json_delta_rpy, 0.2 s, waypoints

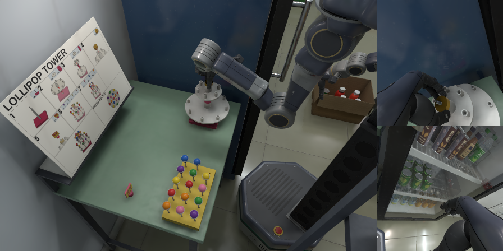R 201 -199 811, 0 0 -100, 100 0 0, 96, tips 15 -12 123, 21 106 124, 4 106 125, -13 107 122, -28 104 102. L 420 250 984, -1 0 -100, -71 70 0, 23, tips 15 -25 124, 24 -63 125, 6 -64 126, -10 -40 59, -21 -39 53. Base. Camera -102 799 1652, 48 -41 -78, -66 -75 -1

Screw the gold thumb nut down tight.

{"right": {"position": {"x": 0.1, "y": 0.1, "z": 0.0}, "rotation": {"roll": -0.1, "pitch": 0.0, "yaw": 0.0}, "thumb": {"thumb_x": 0.0, "thumb_y": 0.1, "thumb_z": 0.0}, "index": {"index_x": 0.0, "index_y": -0.1, "index_z": 0.0}, "middle": {"middle_x": 0.0, "middle_y": -0.1, "middle_z": 0.0}, "ring": {"ring_x": 0.0, "ring_y": -0.1, "ring_z": 0.0}}, "left": {"position": {"x": 0.4, "y": -0.3, "z": -0.7}, "rotation": {"roll": -0.2, "pitch": -0.2, "yaw": -6.9}, "grip": 0.09, "thumb": {"thumb_x": 0.7, "thumb_y": -17.4, "thumb_z": -4.3}, "index": {"index_x": -1.2, "index_y": 7.0, "index_z": -2.1}, "middle": {"middle_x": -0.1, "middle_y": 9.3, "middle_z": -3.2}, "ring": {"ring_x": -0.1, "ring_y": -1.0, "ring_z": -2.0}, "little": {"little_x": 0.0, "little_y": -0.9, "little_z": -1.7}}, "base": {"forward": -0.1, "left": 0.0, "turn_left": 0.0}}
